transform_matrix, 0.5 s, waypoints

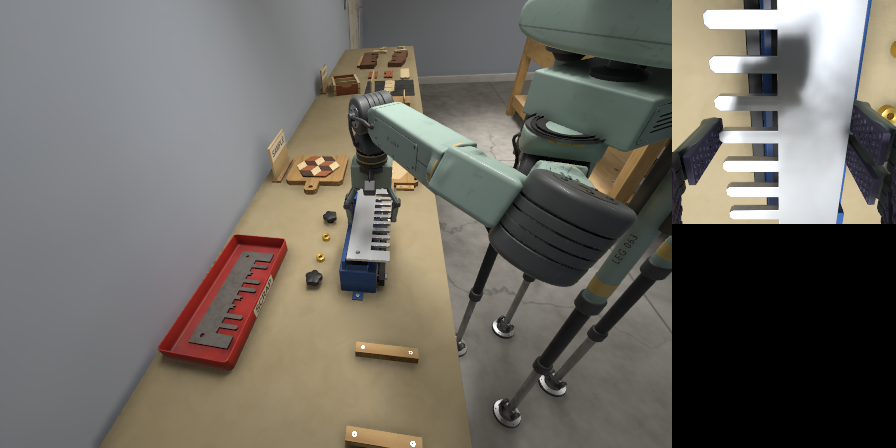R 529 -161 110, 0 0 -100, 87 -50 0, 87. Base. Camera 776 344 565, -22 -73 -65, -93 36 -8
matrix: 0.499 0.867 -0.003 0.529 0.867 -0.499 0.001 -0.161 -0.001 -0.003 -1.000 0.110; gripper: 0.087
base: 0.000 0.000 0.000

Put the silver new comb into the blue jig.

matrix: 0.499 0.867 -0.001 0.529 0.867 -0.499 0.001 -0.161 0.000 -0.002 -1.000 0.094; gripper: 0.078
